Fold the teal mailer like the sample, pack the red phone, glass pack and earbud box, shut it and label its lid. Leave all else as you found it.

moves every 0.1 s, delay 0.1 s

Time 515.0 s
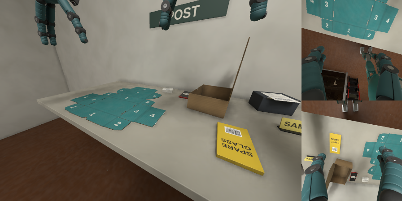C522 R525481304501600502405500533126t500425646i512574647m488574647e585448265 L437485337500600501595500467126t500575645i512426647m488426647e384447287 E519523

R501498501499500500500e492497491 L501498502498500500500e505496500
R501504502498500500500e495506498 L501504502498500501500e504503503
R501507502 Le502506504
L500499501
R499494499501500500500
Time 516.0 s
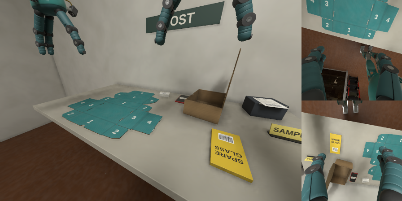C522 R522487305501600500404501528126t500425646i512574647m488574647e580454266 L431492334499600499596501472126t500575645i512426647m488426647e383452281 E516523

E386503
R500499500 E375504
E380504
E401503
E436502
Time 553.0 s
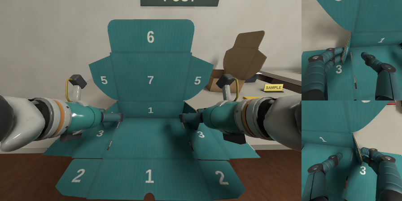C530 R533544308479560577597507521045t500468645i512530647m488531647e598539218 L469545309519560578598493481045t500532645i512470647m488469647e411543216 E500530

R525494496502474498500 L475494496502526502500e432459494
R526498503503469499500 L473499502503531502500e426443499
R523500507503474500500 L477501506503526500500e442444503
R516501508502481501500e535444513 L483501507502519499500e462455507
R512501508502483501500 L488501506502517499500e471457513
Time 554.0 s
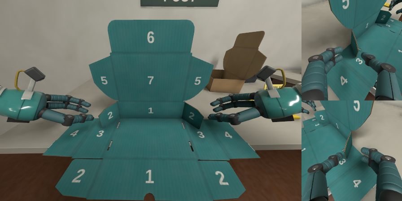C530 R550543310432555548558501582045t500468645i512530647m488531647e635492225 L452544311568555549559499419045t500532645i512470647m488469647e369502224 E500530

R501506514501485504500e483532510 L499506514501515497500e517524513
R501506515502484504500 L499506516502516496500e520521519
R501510520502481505500 L499510520502519495500
R500512525502479505500 L499511524503521494500
R499513525502479506500 L499512525503521494500
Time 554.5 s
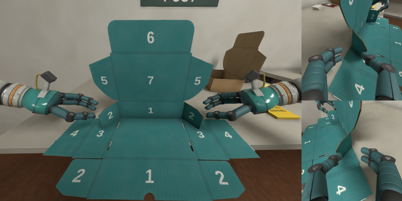C530 R551547319416548526531502595045t500468645i512530647m488531647e625508234 L451548320583548528533498405045t500532645i512470647m488469647e379513234 E500530

R500510521502482505500 L499510521502518496500
R501507514502487503500 L500507515501514497500
R501504506501493501500 L500504507501507499500
hold
hold
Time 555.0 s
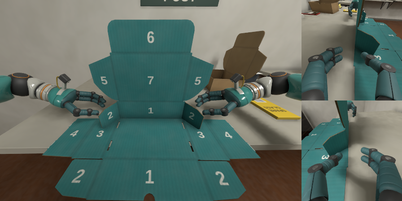C530 R550551328408540502502500600045t500468645i512530647m488531647e609511253 L452552329592540504504500400045t500532645i512470647m488469647e394514253 E500530

hold
L499501500
hold
R501501501
L499501500
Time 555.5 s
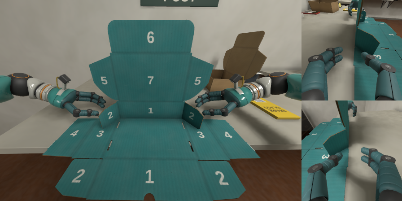C530 R551551328409541502502500600045t500468645i512530647m488531647e609511253 L452552329591541504504500400045t500532645i512470647m488469647e393514253 E500530

hold
hold
hold
R494500497500501500500 L507500499500501500500
R487500494 L513499498
R483500492500502500500 L518499498500502500500
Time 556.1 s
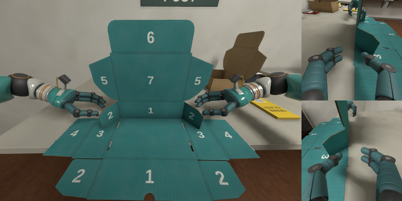C530 R550551328409541503503500600045t500468645i512530647m488531647e609511253 L452552328591541504504500400045t500532645i512470647m488469647e394514253 E500530

R481500492 L521500497
R480500492500501500500 L522500496500501500500
R480501493 L520500494
R482500494 L517500494
R485500495 L514500495
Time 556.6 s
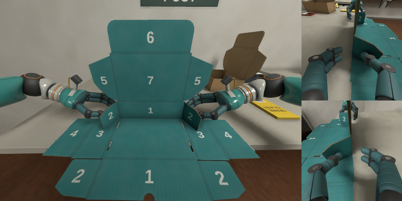C530 R539551324409541505505500600045t500469645i512530647m488531647e610514249 L463552326591541502502500400045t500532645i512470647m488469647e396516253 E500530

R491500497 L509500497
hold
hold
hold
Lt500500501
Rt500499501
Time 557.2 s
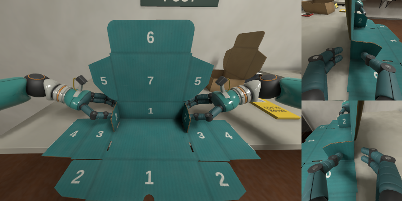C530 R535551322409541505505500600045t500469645i512530647m488531647e609515248 L467552325591541502502500400045t500532645i512470647m488469647e396518252 E500530

R499500500
L501500500
hold
hold
hold
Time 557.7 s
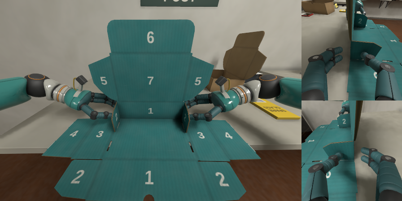C530 R535551322409541505505500600045t500468646i512530647m488531647e609515248 L467552325591541502502500400044t500531646i512470647m488469647e396518252 E500530

R495499499500502500500t500506500i500495500m500495500e503499499 L505500499500499500500t500494500i500505500m500505500
R490499497500503500500e504500497 L510500497500498500500
R487500496500503500500t500506499i500495500m500495500 L513500496500497500500t500494500i500505500m500505500
R486501497500504500500t500506499i500495500m500495500 L514500496500496500500t500494500i500505500m500505500
R486501498500506500500t500506500i500495500m500495500 L513500498500494500500t500494500i500505500m500505500e496503493
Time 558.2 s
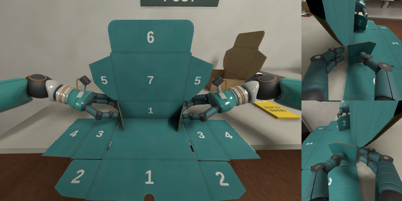C530 R531551321409541508509500600034t500474645i512525646m488526647e610515247 L471551324591541505505500400034t500525646i512475647m488474647e396519251 E500530

R489501500500508500500i500495500m500495500 L511501500500492500500t500494500i500505500m500505500e495502492
R491500501500509500500t500498500i500501500m500495500 L510500501500491500500t500500499i500505500m500505500
R491499501500509500500t500497500i500501500m500495500 L510500500500491499500t500502500i500505500m500505500
R491501501500510500500t500501500i500499500m500499500 L509500501500490499500i500505500m500505500
R491501501500509500500t500514496i500491498m500494498 L509500501500490500500t500495499i500503499m500503499
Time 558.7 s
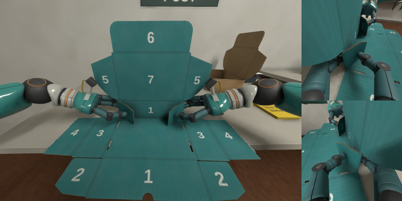C530 R525551322411541522524500597028t500476645i512523647m488520647e611517243 L477552324590540518520500402023t500522645i512481647m488480647e394521246 E500530

R493500502500507500500t500518494i500487496m500490496 L506500501500493500500t500482494i500511496m500510496
R496500503500504501500t500513496i500490497m500491497 L503500502500495500500t500473487i500518492m500517492
R498500504t500508498i500492498m500490497 L500501503500496500500t500475487i500520491m500519492
R499500504500501500500t500505499i500494499m500491498 L499501502500497500500t500482490i500518492m500518492
R500500505t500506498i500493498m500491497 L498500502500498500500t500483492m500518493
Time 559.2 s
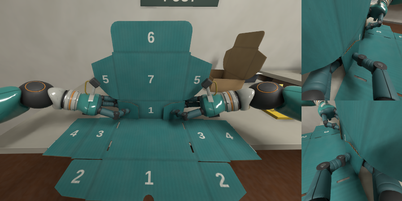C530 R523551323413540530533500594005t500490642i512512644m488513644e612518242 L479552325587541528531500405002t500508641i512490644m488488644e393522243 E500530

R501500504t500508497i500492498m500490497 L498500502500498500500
R501500504t500510496i500492497m500490496 L499500503500497500500
R500500504t500511496i500491497m500489496 L499500502t500481490i500518492m500518492
Rt500512495i500490496m500488495
Rt500513495i500489496m500487495 L499500501
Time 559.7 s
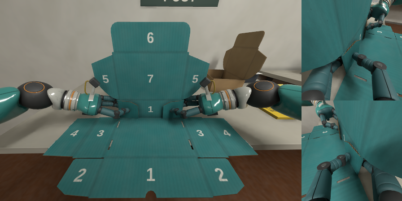C530 R523551326414541530533500594004t500491643i512511645m488512645e611518243 L478552326586541531534500406002t500509642i512490645m488489645e393522243 E500530

Rt500513494i500488495m500486494
Rt500514494i500487495m500485494
R501500500t500511495i500490496m500488495 Lt500486493i500514493m500514494
R502500498500499500500t500504499i500497499m500496499 L499500498500501500500t500495498i500505498m500505498
R503500496500497500500t500499500i500501500m500501500 L497500496500503500500t500501500i500499500m500499500
R505500495500495500500t500498500i500502500m500502500 L495500495500505500500t500502500i500498500m500498500
R506500494500494500500t500497499i500503499m500503499 L494500494500506500500t500503500i500497500m500497500
